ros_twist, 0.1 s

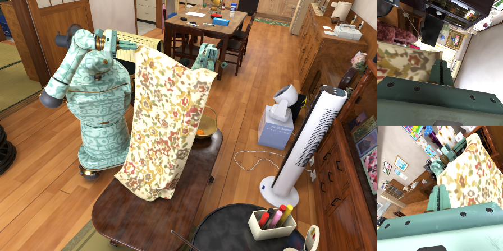R 500 155 1229, 29 96 -8, 82 -29 -50, 3. L 763 407 1205, 91 -42 1, 5 11 99, 4. Camera 1501 -81 1598, -69 38 -62, 42 90 9

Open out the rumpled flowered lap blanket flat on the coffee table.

right_twist: {linear: {x: -0.100, y: 0.137, z: 0.054}, angular: {x: 0.43, y: 0.15, z: 0.28}}
right_gripper: {position: 0.000}
left_twist: {linear: {x: -0.101, y: 0.133, z: 0.064}, angular: {x: -0.12, y: -0.02, z: -0.01}}
left_gripper: {position: 0.000}
